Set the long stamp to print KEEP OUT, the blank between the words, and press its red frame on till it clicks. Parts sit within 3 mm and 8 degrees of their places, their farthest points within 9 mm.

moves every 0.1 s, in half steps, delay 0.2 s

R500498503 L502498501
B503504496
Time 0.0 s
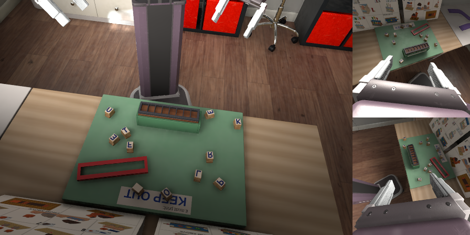C554 R435605408563573475477487404094e417499442 L543609407458573446419496559094e557502460

L500500503 B510512484
B519524469
B527534457
B533540448
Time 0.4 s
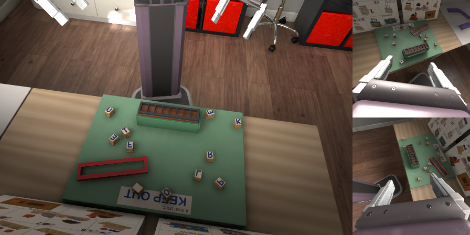C554 R435605409562573471472486405094e420499443 L543609402456573448422497563094e561502453

B537543443
B536542445
B532538451
R493500502 B525531460
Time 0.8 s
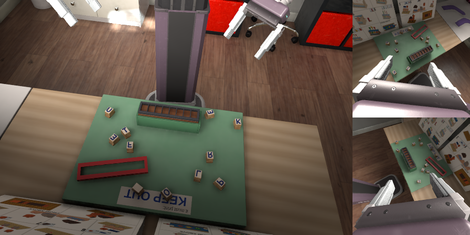C554 R444605406556573462457487411094e432499443 L549609381447573457433496575094e573502430

B516520473
B508509488
hold
hold
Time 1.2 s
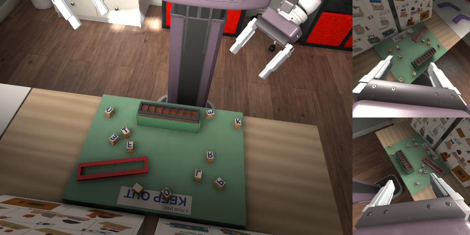C554 R447605403553573457449487415094e439499442 L550610370444573462440496580094e578502417

hold
hold
hold
hold
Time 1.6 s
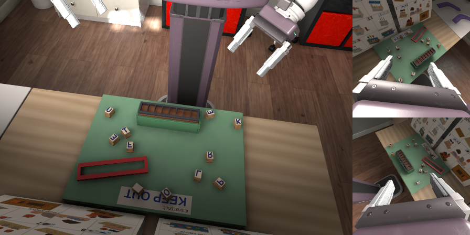C554 R446605404553573457449487415094e439499442 L548609371444573461440497580094e578502417

hold
hold
hold
R502504501 L502504501
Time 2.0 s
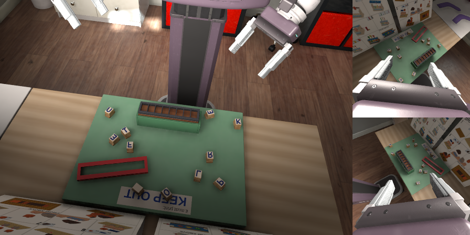C554 R446605404553573457449487415094e439499442 L549609371444573461440496580094e578502417

R502516501e500516500 L502516501e500516500
R502528501e503530502 L502528501e500530503
R502538501e502540501 L502538501e499540502
R502546501e495546496 L502548501e501548496
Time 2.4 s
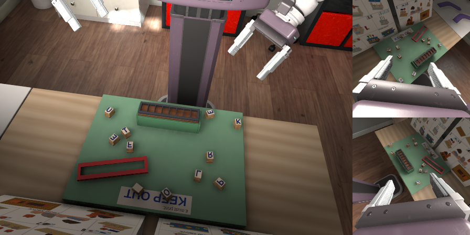C554 R446609404553573457449487415094e438503442 L549613371444573461440496580094e578506417

R502550501e492548497 L502550501e500550493
R502544501e498544499 L502544501e500544497
R502540501e500542500 L502542501e500542500
R503542502e500542500 L502542501e500544500
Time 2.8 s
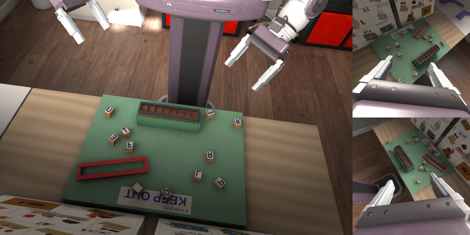C554 R446620404553573457449487415094e437513441 L549624371444573461440496580094e578516416

R502540501e500542500 L502540501e499542502
R500538503e502540501 L500538503e499540502
R500538503e502540501 L500538503e500538500
R502540501e500542500 L502540501e500542500
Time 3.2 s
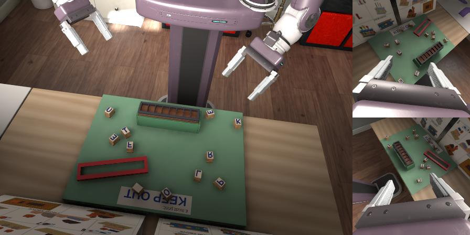C554 R446629404553573457449487415094e437523441 L549633371444573461440496580094e578526416

R502540501e500542500 L502540501e500542500
R502540501e500542500 L502540501e500542500
R502538501e502540501 L502540501e499542502
R502536501e503540502 L502536501e499540504
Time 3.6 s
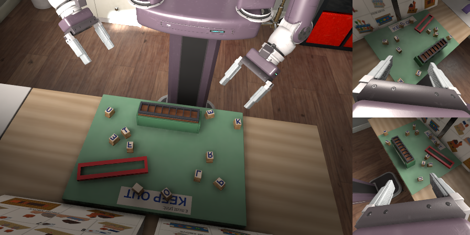C554 R446639404553573457449487415094e437532441 L549642371444573461440496580094e578535416

R502528501e509534505 L502528501e498532509
R502516501e509520505 L502516501e500520507
hold
hold
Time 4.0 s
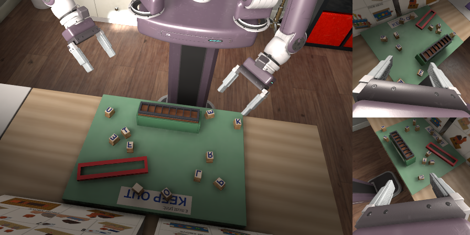C554 R446645404553573457449487415094e439539442 L549649371444573461440496580094e578542417

hold
hold
hold
L503490502500502500500
L505482504500506500500
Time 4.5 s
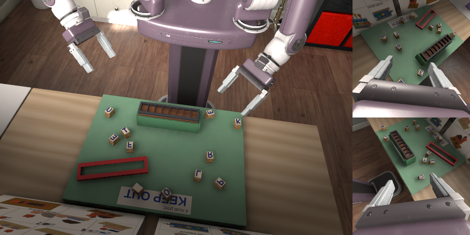C554 R446645404553573457449487415094e439539442 L549649371444573461440496580094e578542417

L511484506496514499500
L515492507494520498460
L520500507496526499460
L521510509497532498472
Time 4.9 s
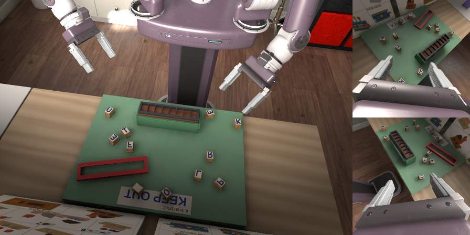C554 R446645404553573457449487415094e439539442 L550646372442573464446498584091e580540418

L523520510497534498500
L524530511498534499500
L524540511500534497500
L524550511500534497500
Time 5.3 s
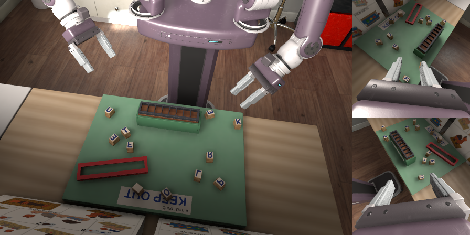C554 R446645404553573457449487415094e439539442 L555649373436573477468501595048e585545411

L521564509501530496500
L517572508502526497500
L511568506502516497500
L508558503500508497500
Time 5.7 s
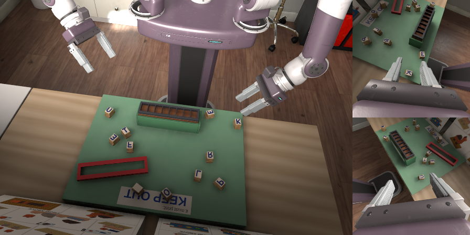C554 R446645404553573457449487415094e439539442 L560662375434575494492501600048e591556400

R500498503 L504542505498504499500
L502526504
L502512501
hold
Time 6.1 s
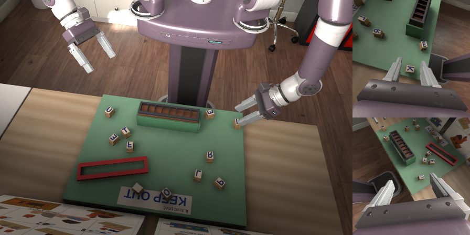C554 R446645404553573457449487415094e439539442 L561674376434575499499501600048e593565395

hold
L500500503
hold
hold
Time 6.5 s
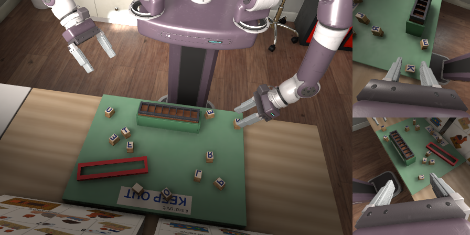C554 R446645404553573457449487415094e439539442 L561675376434575499499501600048e593565394

hold
hold
hold
L500496503
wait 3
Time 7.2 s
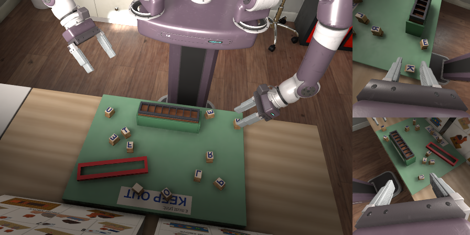C554 R446645404553573457449487415094e439539442 L561675376434575498499501600048e593565395

L500506503500500500489
L499514504
L499520504
L499522504
L500520503
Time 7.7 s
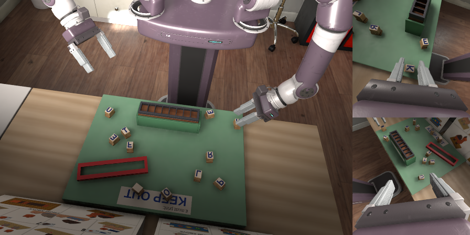C554 R446645404553573457449487415094e439539442 L561678377434575499499500600037e593567393

L500516503
L502510501
L502504501
hold
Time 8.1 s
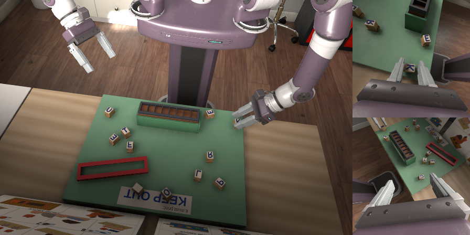C554 R446645404553573457449487415094e439539442 L561682377434575499499501600037e594571392

hold
L499498502498500499484
hold
hold
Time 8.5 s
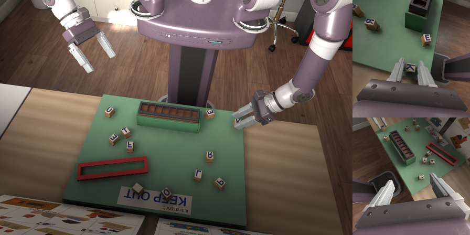C554 R446645404553573457449487415094e439539442 L561682377435576498499501600025e594571392

hold
L502500501500500500496
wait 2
L502486501
L499470502
L486452502
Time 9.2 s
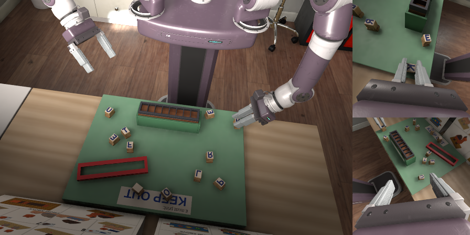C554 R446645404553573457449487415094e439539442 L561681377435576498499501600025e594570393

L469440504
L447438507500504503500
L427440507502506504500
L415450505502506504500
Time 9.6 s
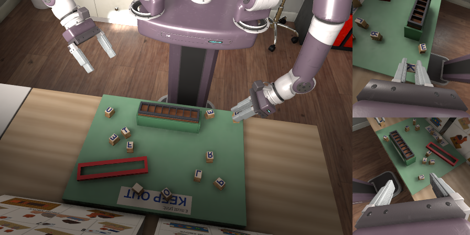C554 R446645404553573457449487415094e439539442 L554669377435576499499501600025e587559397

L408458508500506503500
L406466508502506501500
L401472507502506501500
L398476508502506501500
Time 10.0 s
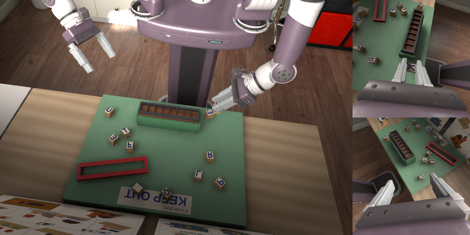C554 R446645404553573457449487415094e439539442 L534660378435576503504500600025e572552401

L400480506500506503500
L400484506499504502500
L398488508499504502500
L396494508499504502500
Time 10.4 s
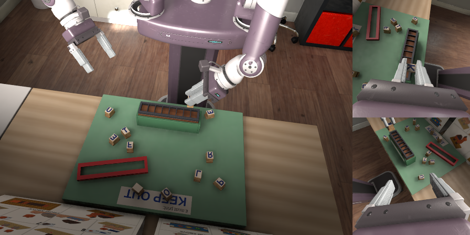C554 R446645404553573457449487415094e439539442 L511655379435576506508499600025e558550405

L400498506
L410500506497502500500
L420506506
L439510504499502502500
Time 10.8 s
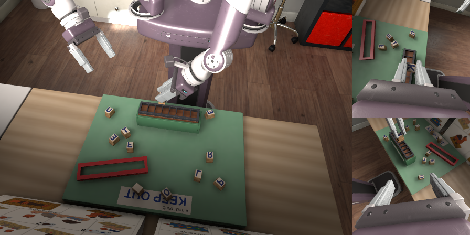C554 R446645404553573457449487415094e439539442 L488655381435576507511500599025e545552407

L460512502
L479510501
L494508501
hold
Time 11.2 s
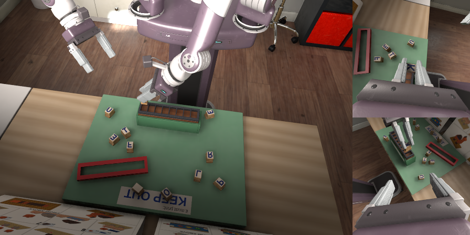C554 R446645404553573457449487415094e439539442 L478657381435576508512500599025e538555407

L502500501
hold
hold
hold
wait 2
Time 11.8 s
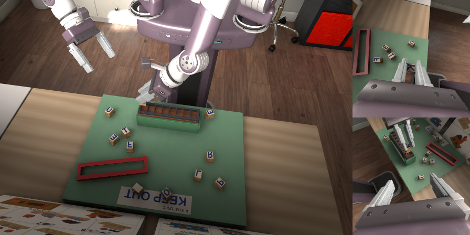C554 R446645404553573457449487415094e439539442 L478658381435575507512501599025e538556406

hold
hold
hold
L504498501
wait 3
L502504501
L503510500
L503514500
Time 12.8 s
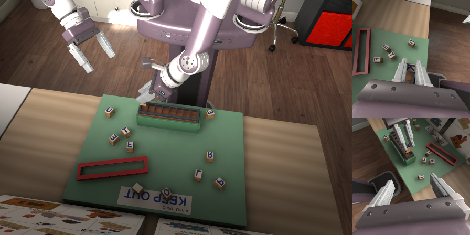C554 R446645404553573457449487415094e439539442 L478658381435575507512500599025e538556406

L503516500
L503516500
L503514500
L502512501
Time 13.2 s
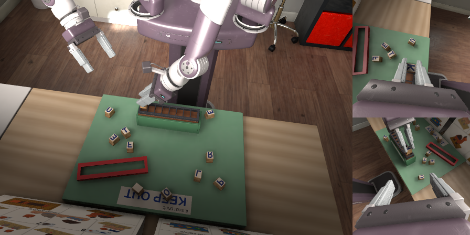C554 R446645404553573457449487415094e439539442 L478662381435575508512500599025e537559404

L502512501
L502510501
L502508501
hold
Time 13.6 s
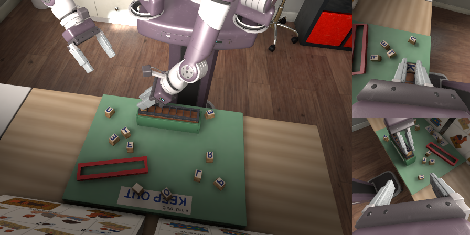C554 R446645404553573457449487415094e439539442 L478665381435575508512500599025e537562403

L503500502
hold
hold
L502498501500502500523
hold
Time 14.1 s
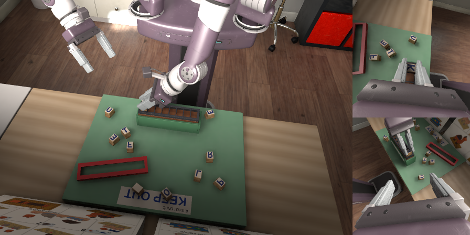C554 R446645404553573457449487415094e439539442 L478666381435575507512501599025e536562403

hold
hold
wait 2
R502496501 L502484501
R502492501 L504470498500498500500
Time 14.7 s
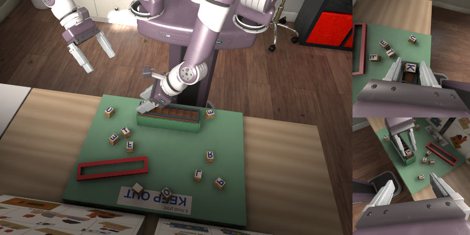C554 R446645404553573457449487415094e439539442 L478666381435576508513500599048e536562403

R504486495500502503500 L515458487500494500500
R509482482502502504460 L529450469500490500500
R517486452503504500460 L547454448500484500500
R521494423504506495469 L564464433500478500500
